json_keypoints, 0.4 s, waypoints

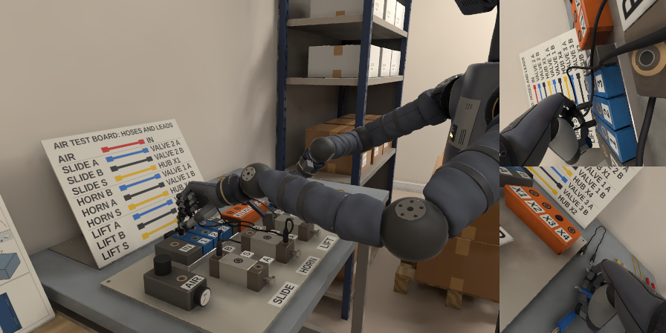R 545 -115 836, 0 0 -100, 98 -18 0, 0, tips 17 36 105, 19 56 107, 7 44 68, -10 40 61, -21 39 55. L 755 217 914, 73 42 -55, -50 86 -1, 1, tips 19 -34 108, 19 -54 110, 7 -45 63, -11 -43 55, -22 -42 51. Base. Camera 448 938 1251, 18 -95 -25, -98 -19 0
{"right": {"points": [545.1, -115.0, 955.5, 534.7, -113.7, 835.6, 554.4, -117.2, 835.5], "thumb": [17.1, 35.8, 104.9], "index": [19.1, 55.6, 107.1], "middle": [6.5, 43.7, 68.4], "ring": [-9.9, 40.0, 60.8], "little": [-21.0, 39.4, 54.8]}, "left": {"points": [668.4, 167.2, 979.9, 750.3, 226.1, 914.0, 760.7, 208.2, 914.2], "thumb": [19.0, -33.7, 107.6], "index": [18.7, -53.9, 109.6], "middle": [6.6, -44.9, 62.6], "ring": [-10.6, -43.5, 55.4], "little": [-22.5, -42.4, 50.8]}, "base": [0.0, 0.0, 0.000]}

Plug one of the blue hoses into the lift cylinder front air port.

{"right": {"points": [544.3, -115.1, 954.8, 533.8, -113.9, 834.8, 553.5, -117.4, 834.7], "thumb": [20.1, 55.8, 93.0], "index": [22.6, 37.0, 94.4], "middle": [6.5, 43.7, 65.0], "ring": [-9.8, 41.0, 57.3], "little": [-21.2, 40.4, 52.5]}, "left": {"points": [667.7, 167.1, 978.3, 749.6, 225.6, 912.3, 759.7, 208.3, 912.5], "thumb": [19.0, -45.2, 101.1], "index": [21.1, -42.8, 102.1], "middle": [6.6, -44.8, 63.6], "ring": [-10.1, -43.1, 55.8], "little": [-22.0, -42.4, 51.1]}}
